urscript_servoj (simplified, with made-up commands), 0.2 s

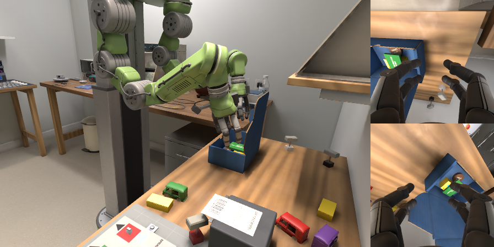R joints 2 -10 55 78 139 149 -4, 511 -134 927, 16 31 -94, -66 74 14, 69, tips 18 -42 147, 18 42 146, -18 42 146, -18 -42 147. L joints -1 -28 59 91 136 137 42, 457 161 898, 24 -13 -96, 2 99 -13, 42, tips 18 29 146, 18 -29 146, -18 -29 146, -18 29 146. Torso joints 697. Base. Camera 731 -765 1199, -49 80 -34, 85 53 3
right: servoj([0.0418, -0.1688, 0.9562, 1.3657, 2.4311, 2.6048, -0.0702])
right: rq_move(116)
right: set_thumb([0.018, -0.042, 0.147])
right: set_index([0.018, 0.042, 0.146])
right: set_middle([-0.018, 0.042, 0.146])
right: set_ring([-0.018, -0.042, 0.147])
left: servoj([-0.0091, -0.4947, 1.0328, 1.5872, 2.3765, 2.3912, 0.7305])
left: rq_move(171)
left: set_thumb([0.018, 0.029, 0.146])
left: set_index([0.018, -0.029, 0.146])
left: set_middle([-0.018, -0.029, 0.146])
left: set_ring([-0.018, 0.029, 0.146])
set_torso([0.697])
set_base([0.000, 0.000, 0.0000])

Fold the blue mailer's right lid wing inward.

right: servoj([0.1027, -0.0207, 1.0142, 1.1025, 2.3889, 2.6942, -0.3230])
right: rq_move(117)
right: set_thumb([0.018, -0.043, 0.146])
left: servoj([-0.0835, -0.3941, 1.0951, 1.3673, 2.2608, 2.5493, 0.6994])
left: rq_move(167)
left: set_thumb([0.018, 0.030, 0.146])
left: set_index([0.018, -0.030, 0.147])
left: set_middle([-0.018, -0.030, 0.146])
left: set_ring([-0.018, 0.030, 0.146])
